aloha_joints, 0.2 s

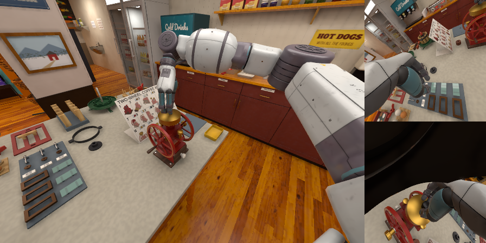R joints 127 41 -93 88 135 -98 -94, 670 -156 320, 1 1 -100, -81 58 0, 25, tips 21 35 153, 33 82 154, 9 80 154. L joints 110 80 -67 109 96 -69 -3, 663 424 339, 1 0 -100, -85 53 0, 13, tips 22 -41 154, 34 -75 155, 9 -75 155. Torso joints 450. Base. Head -22 37. Camera 212 -33 600, 74 -30 -61, -38 -93 0
[1.917, 1.393, -1.166, 1.894, 1.672, -1.209, -0.049, 0.11, 0.022, -0.041, 0.154, 0.034, -0.075, 0.155, 0.009, -0.075, 0.155, 2.221, 0.724, -1.626, 1.532, 2.357, -1.709, -1.642, 0.21, 0.021, 0.035, 0.153, 0.033, 0.082, 0.154, 0.009, 0.080, 0.154, 0.450, 0.000, 0.000, 0.000, -0.385, 0.651]

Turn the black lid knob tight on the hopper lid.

[1.922, 1.394, -1.162, 1.895, 1.675, -1.213, -0.049, 0.11, 0.022, -0.041, 0.154, 0.034, -0.075, 0.155, 0.008, -0.075, 0.155, 2.242, 0.619, -1.652, 1.482, 2.306, -1.960, -2.036, 0.16, 0.021, 0.039, 0.153, 0.033, 0.079, 0.155, 0.009, 0.075, 0.154, 0.447, 0.000, 0.000, 0.000, -0.384, 0.650]
